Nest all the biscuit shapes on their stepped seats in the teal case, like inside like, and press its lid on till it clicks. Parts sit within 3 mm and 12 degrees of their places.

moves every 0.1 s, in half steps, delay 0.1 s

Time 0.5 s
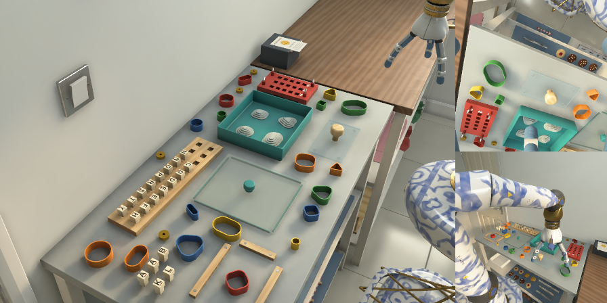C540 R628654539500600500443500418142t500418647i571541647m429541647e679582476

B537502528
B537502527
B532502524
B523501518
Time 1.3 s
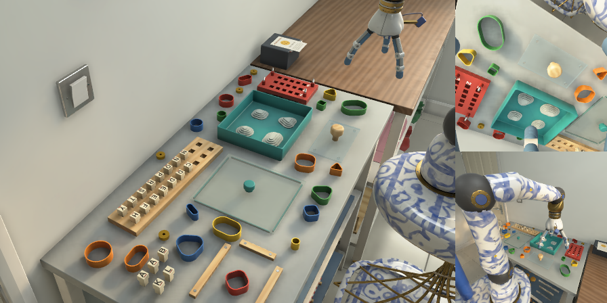C540 R603655544500600500452500412142t500418647i571541647m429541647e659581487

hold
R500498500
R500486500e500488500
R500470500e500470500
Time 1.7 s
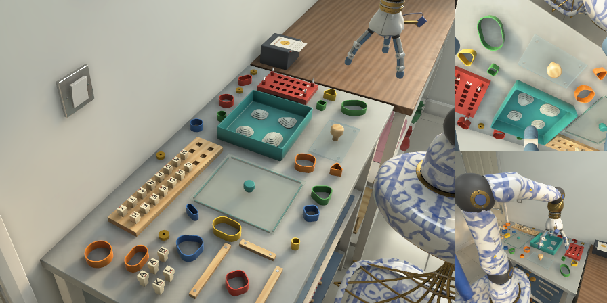C540 R603654544500600500452500412142t500418647i571541647m429541647e659581487

R500458500e500458500
R500450500e500456500
R500448500e500458500
R500456500e500460500
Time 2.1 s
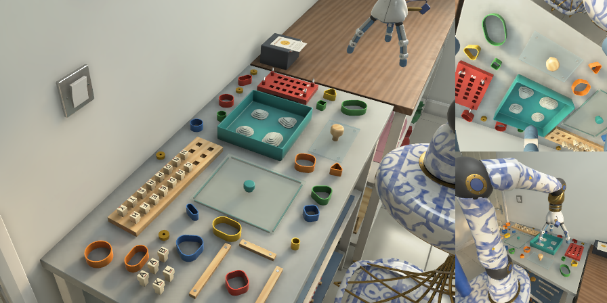C540 R603643544500600500452500412142t500418647i571541647m429541647e659572487

R500464500e500460500
R500474500e498460500
hold
hold
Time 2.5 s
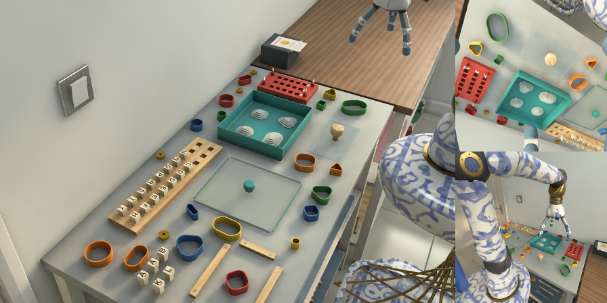C540 R603637544500600500452500412142t500418647i571541647m429541647e659565487

hold
hold
hold
R492514485t500504500i497498500m503498500
R484530470500498500500t500509500i492495500m508495500
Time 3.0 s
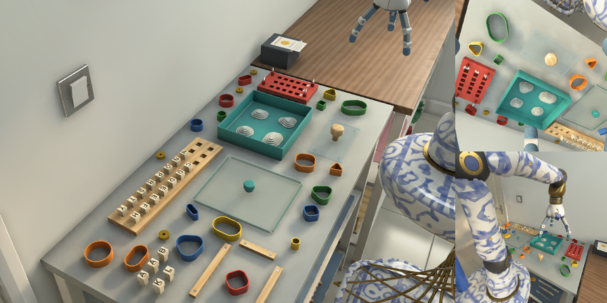C540 R603637544500600500452500412142t500418647i571541647m429541647e659564487

R477542461500496500500t500512500i490494500m510494500
R474546457500496500500t500510500i491495500m509495500
R474546455500494500500t500507500i491495500m509495500
R474546455t500505500i491495500m509495500
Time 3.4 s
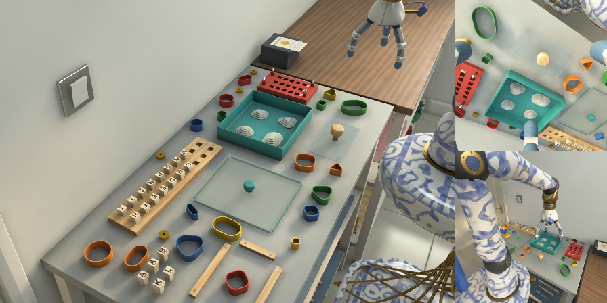C540 R598646537501600500454500411123t500431647i560535647m440535647e659564487

R474546455498494502500t500505500i491495500m509495500
R474546455498494502500t500506500i491495500m509495500
R476546453500494500500t500507500i491495500m509495500
R476548453500494500500t500508500i491495500m509495500
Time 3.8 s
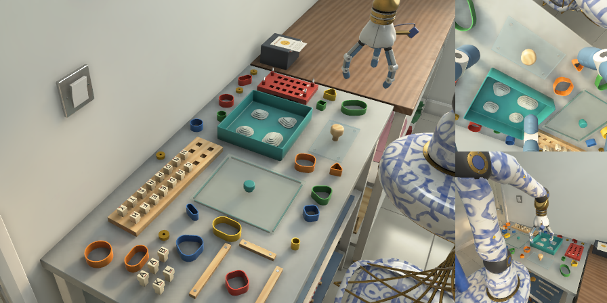C540 R592658525500600500458500409099t500439647i548528647m452528647e656564488

R474548455500492502500t500508500i490494500m510494500
R474546455500492502500t500508500i490494500m510494500
R474546455498494500500t500508500i490494500m510494500
R474546455498494500500t500508500i489494500m511494500
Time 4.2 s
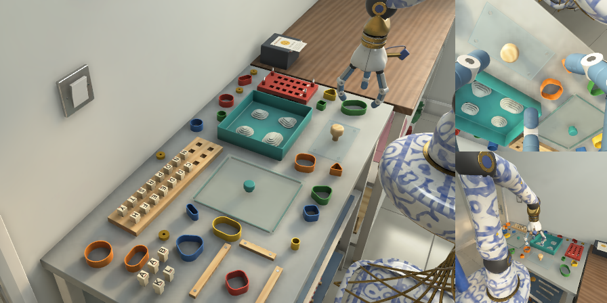C540 R587667517500600501463501407078t500448647i538522647m462522647e651563488

R474548455500492502500t500511500i495497500m505497500
R476546455500492502500t500512499i495497499m505497499
R476546455498494500500t500513500
R474548455498494500500t500506498i489494497m511494497
